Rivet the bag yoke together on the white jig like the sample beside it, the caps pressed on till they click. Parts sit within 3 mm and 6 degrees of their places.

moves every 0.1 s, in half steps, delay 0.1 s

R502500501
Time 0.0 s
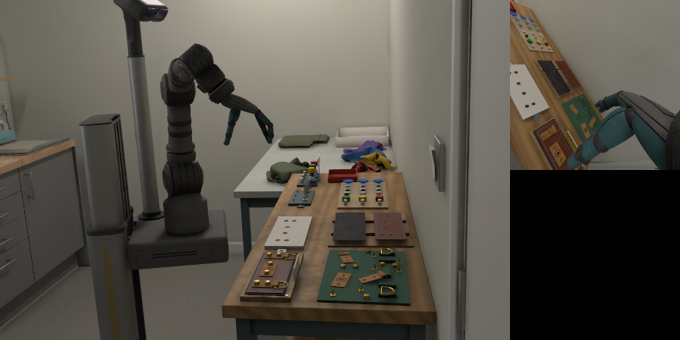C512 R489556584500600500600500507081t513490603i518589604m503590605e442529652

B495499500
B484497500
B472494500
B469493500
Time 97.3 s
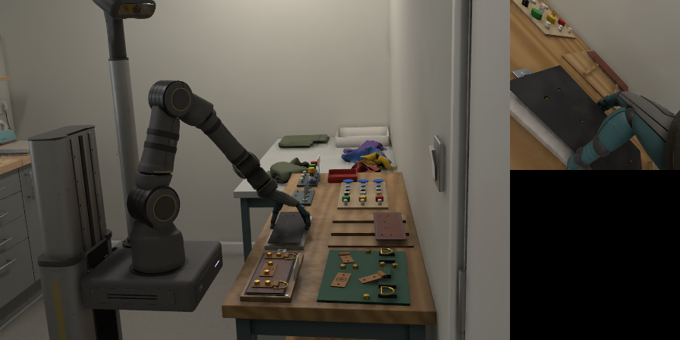C512 R514630644504600504598497482081t513489603i518591603m503588605e443531605

Rt500498499i500503498m500504499
Rt500495498i500506496m500507497
Rt500493496m500507497
Rt500494496i500502499m500504498
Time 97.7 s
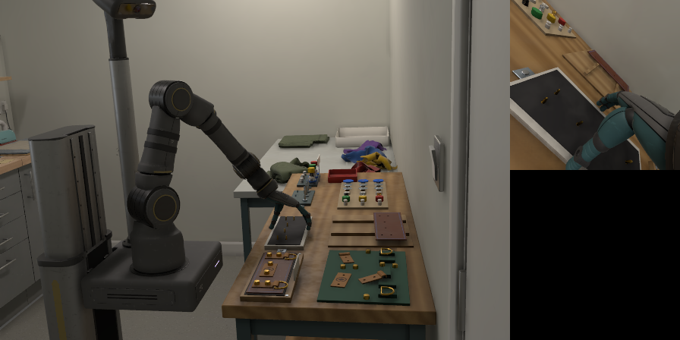C512 R514630644503600504598498482081t513484601i518596600m503595602e443531605

Rt500499499i500499501m500501500
Rt500502500m500499500
Rt500502501i500498501
Rm500499500
hold
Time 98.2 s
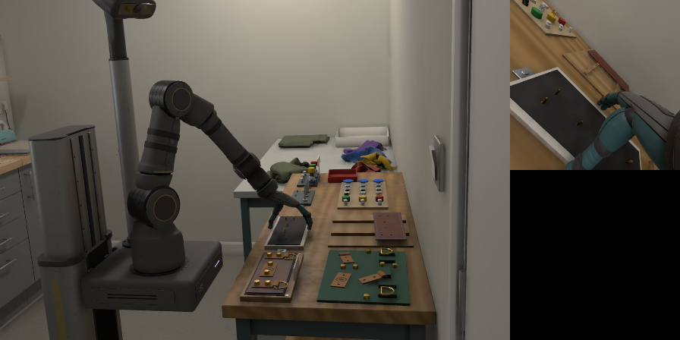C512 R514630644503600504598498482081t513484600i518595601m503595602e443531605

Rt500501500
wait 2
R508478497
R520456496t500502501i500498501m500498501
R552440493t500504503i500495503m500496503
R583442491498500499500
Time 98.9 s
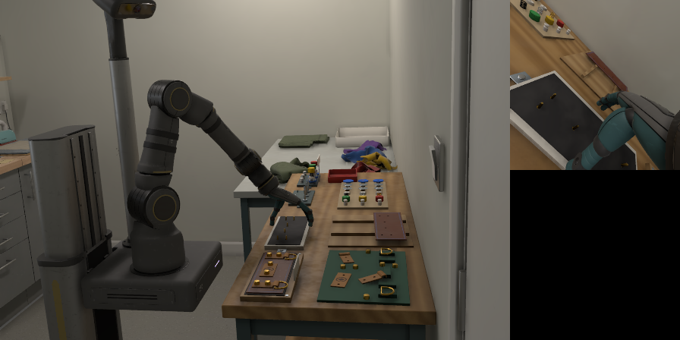C512 R517625644503600504598498482081t512485601i518593602m503593603e442530603

R615458488t500505502i500495502m500495502
R634474486497500501500t500515504i500490503m500494501
R643488484497500501500t500502501i500498501m500498501
R647494485i500501500
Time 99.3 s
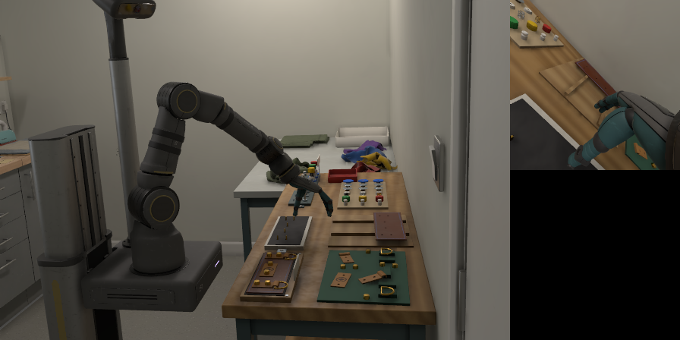C512 R536620642502600502598498482079t513495605i518585605m503588605e451534606

R647498485496500498500i500503499m500501500
R647500485
R648500484
R647502485498498499500
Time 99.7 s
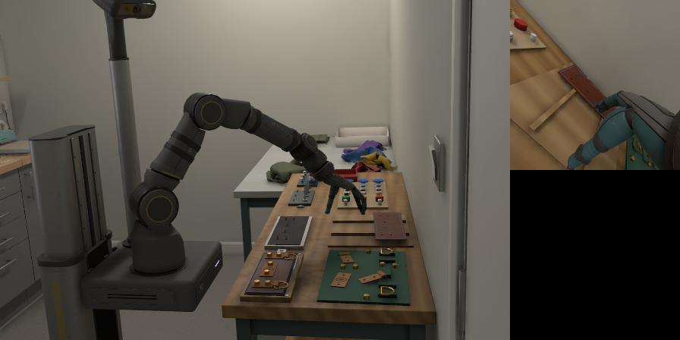C512 R556620641502600501598498482081t512490604i518586605m503589605e463540609

R638506486
R624514488498498499500
R593524489499500497500
R561530492
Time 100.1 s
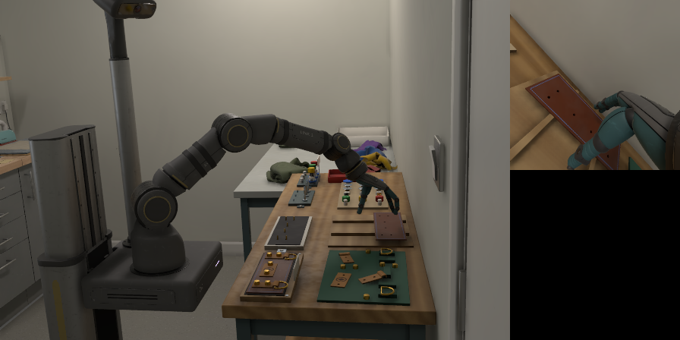C512 R579621639501600499599499483081t512490603i518585606m503589605e481559610

R531524494
R514514498
hold
hold
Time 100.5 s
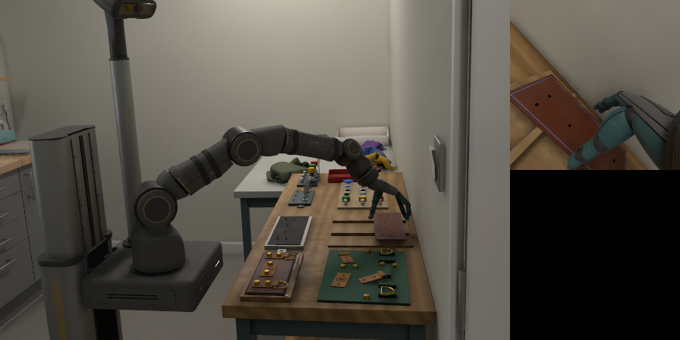C512 R583625638502600499598498483081t512490603i518585606m503589605e484564611

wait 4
R499496497
hold
hold
hold
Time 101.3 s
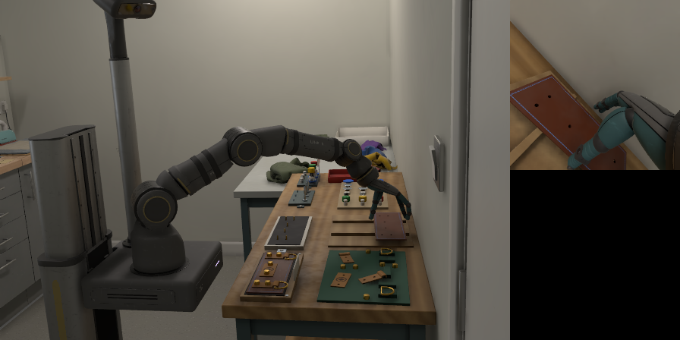C512 R583625638503600499598497483081t512490603i518585606m503589605e484564611

hold
R498510499
R496520498
R496528498
R498528499
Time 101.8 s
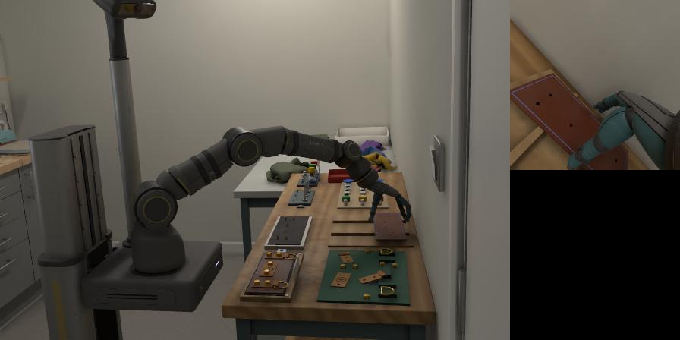C512 R583627638503600499598497483081t512490603i518585606m503589605e484564611

R498524499
R499518497
R499512497
hold
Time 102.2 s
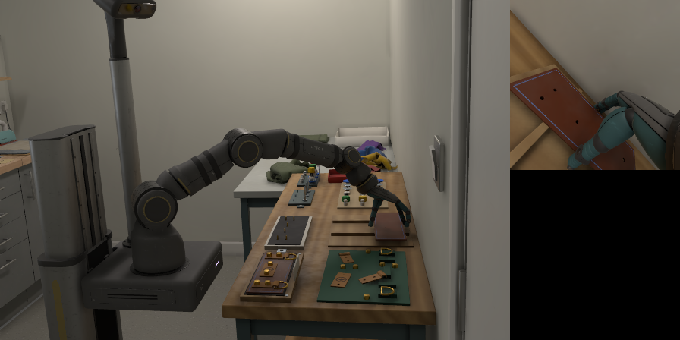C512 R583630638503600499598497483081t512490603i518585606m503589605e485565611

hold
Rt500501501i500499500m500498500
Rt500504501i500497500m500495500
Rt500501500i500501500
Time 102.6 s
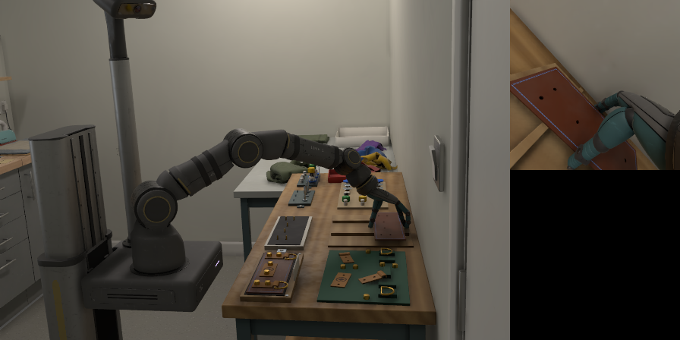C512 R583631638503600499598497483081t512490603i517583606m503587605e485565611

Rt501500500i500504499m500495500
Rm500495500
Rm500495500
Rt500504501i500499500m500501500
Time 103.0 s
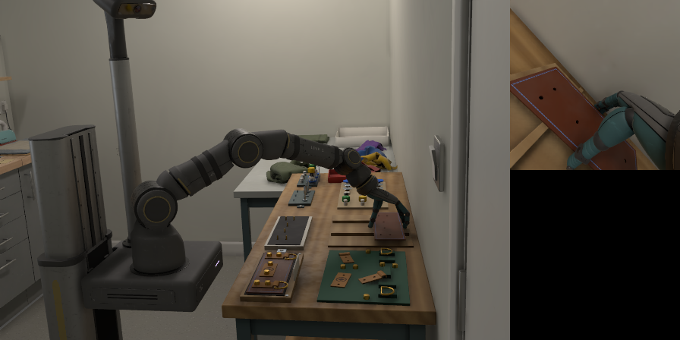C512 R583631638503600499598497483081t513490603i518587605m504581605e485565611

Rt499508502i500497501m500501500
hold
Rt499507502i500497501m500495500
Rt500505501i500496501m500494500
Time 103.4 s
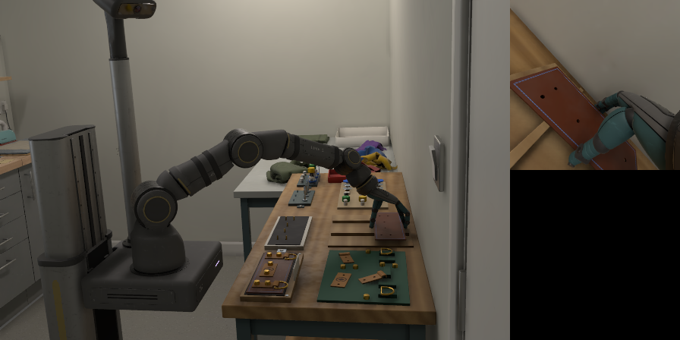C512 R583631638503600499598497483078t512493604i517585606m503583605e485565611

hold
hold
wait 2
R501490498
R499482497
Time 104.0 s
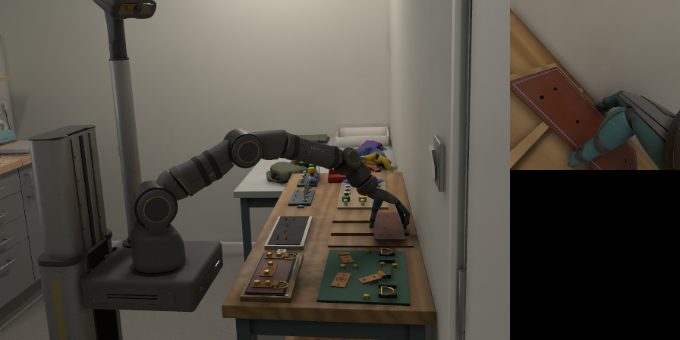C512 R583631638503600499598497483078t513493604i517583606m503582605e485565611

R501476498
R499476497
R498482499
hold
